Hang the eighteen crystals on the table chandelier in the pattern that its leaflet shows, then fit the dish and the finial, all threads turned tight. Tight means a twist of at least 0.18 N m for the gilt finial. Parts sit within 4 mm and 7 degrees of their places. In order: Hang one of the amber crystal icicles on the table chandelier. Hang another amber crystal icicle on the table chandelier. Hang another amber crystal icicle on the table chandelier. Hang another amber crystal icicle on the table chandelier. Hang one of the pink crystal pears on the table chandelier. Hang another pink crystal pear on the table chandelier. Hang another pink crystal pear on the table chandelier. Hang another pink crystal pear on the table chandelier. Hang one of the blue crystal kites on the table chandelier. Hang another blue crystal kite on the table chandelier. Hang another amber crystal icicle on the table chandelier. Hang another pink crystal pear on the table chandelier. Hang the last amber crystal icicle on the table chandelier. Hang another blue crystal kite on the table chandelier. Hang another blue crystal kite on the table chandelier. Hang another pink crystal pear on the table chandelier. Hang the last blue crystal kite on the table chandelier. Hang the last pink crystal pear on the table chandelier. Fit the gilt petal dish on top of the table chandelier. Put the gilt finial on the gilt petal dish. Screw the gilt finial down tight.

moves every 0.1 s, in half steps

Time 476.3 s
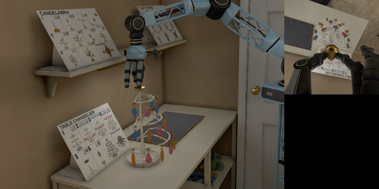C515 R492586648500600500463500407023t500475675i530596676m500521678r470595676e599501688

R496502501500596500500
R496502501500596500500
R497500503502594499500
R497502503502594499500e503488476
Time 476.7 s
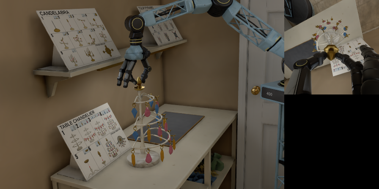C515 R491586648500600500413500451023t500474675i530595676m500520677r470595676e600498682

R497502503502594499500
R499502504502596499500
R499502504502596499500
R499502504502594501500e508486477
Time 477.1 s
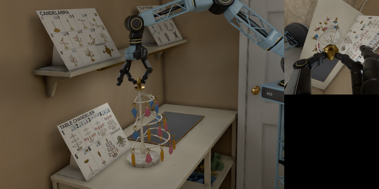C515 R491586648501600500401501517023t500474675i530595676m500520677r470595677e601495676

R499502504501594502500
R499502504500594500500
R501502504502596499500t500508498m500491497
R501502502502596499500
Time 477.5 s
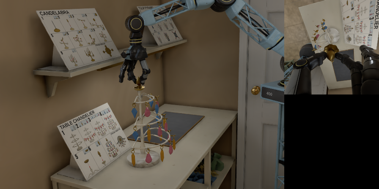C515 R491586649500600500434500575023t500474675i530595676m500519677r470595677e602493671

R501502502502594499500e505492476
R501502502502594499500
R501502502502594499500
R501502502502596499500
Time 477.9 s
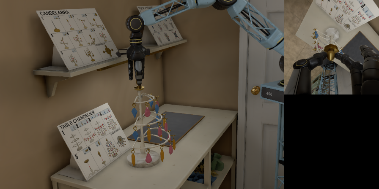C515 R491586649500600500496500600023t500474675i530595676m500520677r470595677e603491665

R501502502502596499500e503496476
R501502502502594499500
R502502501502594499500
R502502499502594499500
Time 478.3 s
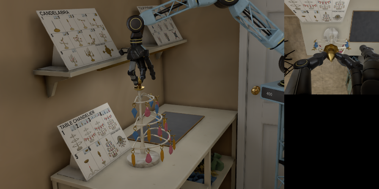C515 R492586649500600500560500580023t500474675i530595676m500520677r470595677e604490660

R500502500502590499500
R500502500502558499500
hold
R501502502500502500500
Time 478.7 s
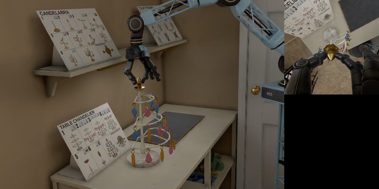C515 R492586649500600500588500548023t500475675i530595676m500520678r470595677e604490655

hold
Rt500506498m500492498
Rt500502499m500497499
R500502500500492500500t500499500m500501500
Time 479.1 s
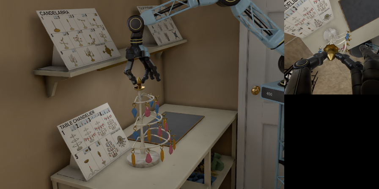C515 R492586649500600500588500548024t500474675i530595676m500521678r470595677e604489655

R499502502500460500500e497504518
R499502502500426500500t500499500m500501500
R499502502500408500500t500499500m500501500
R499500498498404501500t500497500m500503500
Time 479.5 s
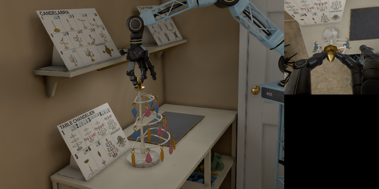C515 R491587649500600500553500585027t500472676i530595676m500522678r470595677e603490659

R501498498498404501500t500495500i500510495m500506500r500510495e497504532
R500498500498406501500t500495500i500517491r500517491
R498500501498406501500t500497500i500519489m500504500r500521487
R498500499500406500500t500500501i500516489r500519487
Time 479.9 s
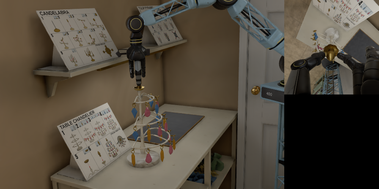C515 R491586649500600500487500599037t500468676i530611668m500528678r470612667e603491665

R500500500500404500500t500501500i500512491m500501500r500513489e495510533
R500500500498404501500i500511491r500509493
R498500501498406501500r500505496
R499498498498406501500
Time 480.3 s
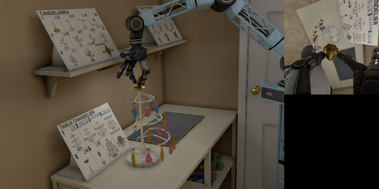C515 R491586649500600500427500569037t500469676i530623658m500529678r470625657e602493671

R501500496500406500500e494510529
R500500500500406500500
R500500500498406501500r500501499
R499500498498406501500
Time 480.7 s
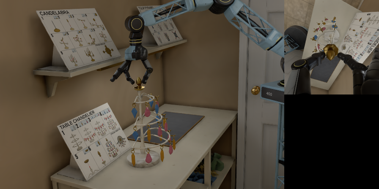C515 R491586649500600500400500508037t500469676i530624657m500529678r470624658e601495677

R501500498500406500500e494516529
R499500498500404500500
R500500500500404500500
R502498499498406501500
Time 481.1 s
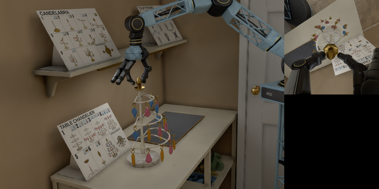C515 R491586648500600500418500443037t500469676i530624657m500529678r470623658e600498682

R504500499499406498500e492520529
R502500499500406500500
R500500500500406500500
R502498499498406501500
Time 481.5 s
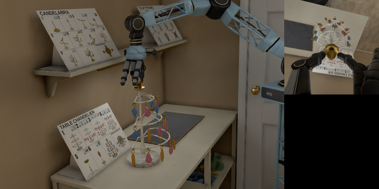C515 R491586648500600500472500404037t500469676i530624657m500529678r470623658e599501688

R502500499498406501500e491522528
R501502502500408500500
R502502501500410500500
R502498499500410500500e493522525
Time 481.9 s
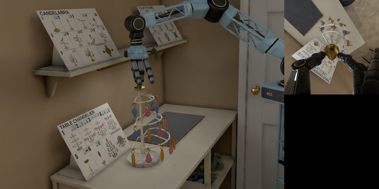C515 R492586648500600500537500407037t500469676i530624657m500529678r470623658e598505693

R502498499500410500500
R501502502500410500500
R500500500500410500500
R502500499500408500500e492526523
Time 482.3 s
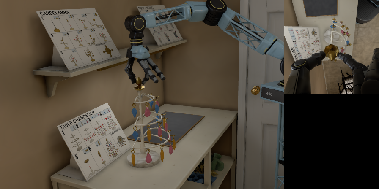C515 R492586648500600500586500449037t500469676i530624657m500529678r470623658e596510698

R502500501500408500500
R501502504498416501500e483546534
R501500502500446500500
hold
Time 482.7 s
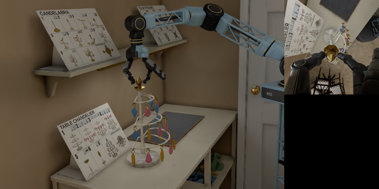C515 R492586649500600500600500496037t500469676i530624657m500529678r470623658e594517703

R499498498500498500500
hold
Rt500501500m500499500
Rt500505500m500495500
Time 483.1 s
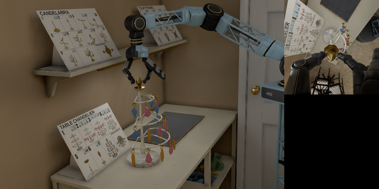C515 R492586649500600500600500495036t500469676i530624657m500528678r470623658e594517703

R501500498
Rt500505500m500495500
Rt500505500m500495500
Rt500505500m500495500
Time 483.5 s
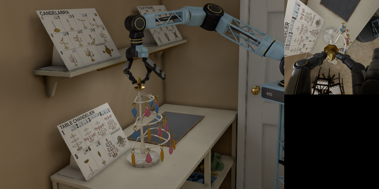C515 R492586649500600500600500495025t500474676i530624657m500523678r470623658e594517703

Rt500499500m500499500
Rt500502499i500499501m500496498r500501499
R500500500500502500500t500505498i500494505m500492497r500498502
Rt500508497i500493506m500489496r500493506e497506503
R500500500500506500500i500492506r500490508
R500502500500536500500i500492506m500489497r500490508
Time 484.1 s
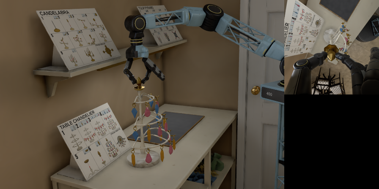C515 R492586649500600500600500493023t500475675i530618663m500521677r470618663e594517704

R501500498500570500500t500507498i500492506r500492506e512460471
R501500498502588499500i500492505r500494504
R499500498502592499500i500492505
R499500498500592500500i500492505
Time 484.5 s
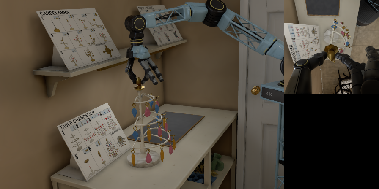C515 R492586649500600500581500441023t500475675i530608669m500521678r470608670e596510698

R498500499500590500500i500492505r500497502
R498502499500590500500i500492505m500489496r500495503e505482480
R498502499502590499500
R498500499502592499500
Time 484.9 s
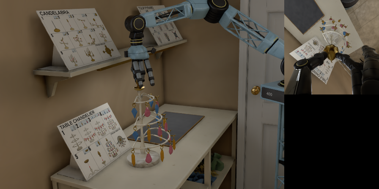C515 R492586648500600500529500404023t500476675i530600675m500522678r470604672e597506693

R498502499502592499500e506482477
R498500499501592502500r500498501
R496502501501594502500
R496502501500594500500
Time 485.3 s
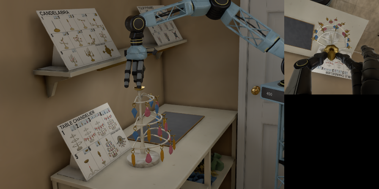C515 R492586648500600500463500407023t500475675i530598675m500521678r470602673e599501688

R496502501500594500500r500498501e504486478
R496502501502594499500
R496502501502596499500
R496502501502596499500
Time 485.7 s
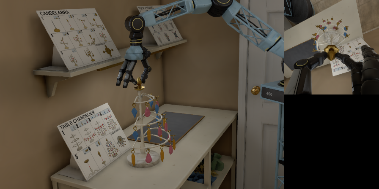C515 R491586648500600500413500451023t500475675i530598675m500521677r470601674e600498682

R497502503500594500500e504488478
R497502503500594500500m500490497r500498501
R499502504500594500500
R499502504502596499500e505488476
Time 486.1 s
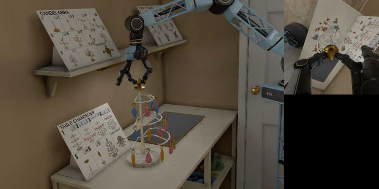C515 R491586648500600500401500516023t500475675i530598675m500521677r470600675e601495677

R499502504502596499500
R499502504502594499500
R501502504502594499500
R501502502502594499500e505492476
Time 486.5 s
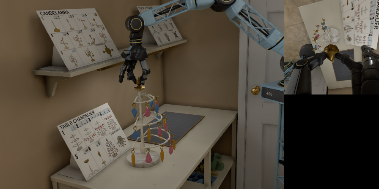C515 R491586649500600500434500575023t500474676i530598675m500520677r470599675e602493671

R501502502502596499500
R501502504502596499500
R502502501502594499500
R502502501502594499500e505492476
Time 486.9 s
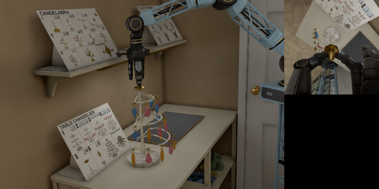C515 R491586649500600500496500600023t500475676i530598675m500520677r470599675e603491665

R502502501502594499500
R502502501502594499500
R502502499502594499500
R502502499502596499500e503498474
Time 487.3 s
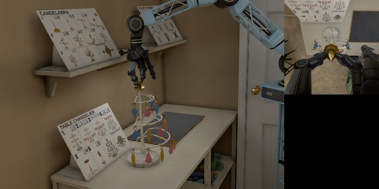C515 R492586649500600500560500580023t500475675i530598675m500520677r470599675e603490659

R502502499502590499500
R500502500500558500500
R500502500
hold
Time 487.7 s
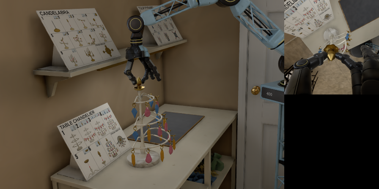C515 R492586649500600500588500548023t500475675i530598675m500521677r470599675e604490656

hold
Rt500504499m500495499
R500502500500492500500t500499500m500499500
R500502500500460500500m500501500
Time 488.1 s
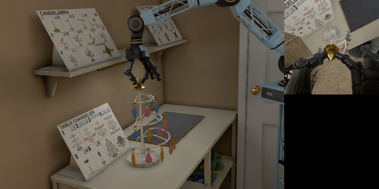C515 R492586649500600500586500552024t500474676i530598675m500522678r470599675e604490656

R500502500500426500500t500499500
R498502501500408500500t500499500m500501500
R500500500500404500500t500499500m500501500e497504532
R500498500498404501500t500495500i500502499m500505500r500502499
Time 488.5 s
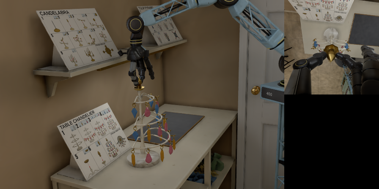C515 R491587649500600501537499593028t500472676i530598675m500523678r470599675e603490661

R501498502498404501500t500494500i500514492m500506500r500513492
R498500501498406501500t500496500i500515491r500515490
R499500496498406501500t500499500i500513491r500515490
R499500498498406501500i500507495r500514489e495510533
